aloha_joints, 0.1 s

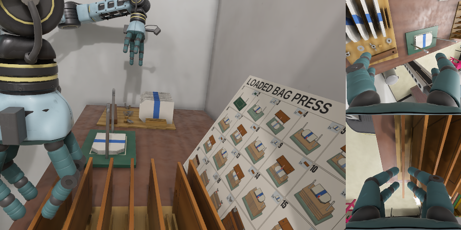R joints 98 85 -108 119 85 -79 30, 394 -359 137, 3 1 -100, 100 8 3, 17, tips 19 -16 131, 19 17 131, -19 16 131, -19 -17 131. L joints 72 75 -58 93 -72 100 -75, 448 358 265, -4 -37 -93, -10 -92 37, 112, tips 19 72 128, 19 -72 128, -19 -72 128, -19 72 128. Torso joints 740. Base. Camera 517 -639 333, 10 96 -27, 99 -7 10
[1.261, 1.312, -1.013, 1.627, -1.258, 1.744, -1.307, 1.00, 0.019, 0.072, 0.128, 0.019, -0.072, 0.128, -0.019, -0.072, 0.128, -0.019, 0.072, 0.128, 1.715, 1.486, -1.884, 2.084, 1.484, -1.387, 0.526, 0.15, 0.019, -0.016, 0.131, 0.019, 0.017, 0.131, -0.019, 0.016, 0.131, -0.019, -0.017, 0.131, 0.740, 0.000, 0.000, 0.000]

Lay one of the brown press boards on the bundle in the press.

[1.261, 1.311, -1.013, 1.627, -1.258, 1.744, -1.307, 1.00, 0.019, 0.071, 0.128, 0.019, -0.072, 0.127, -0.019, -0.072, 0.127, -0.019, 0.071, 0.128, 1.672, 1.471, -1.908, 2.068, 1.451, -1.326, 0.533, 0.15, 0.019, -0.016, 0.131, 0.019, 0.017, 0.131, -0.019, 0.016, 0.131, -0.019, -0.017, 0.131, 0.740, 0.000, 0.000, 0.000]
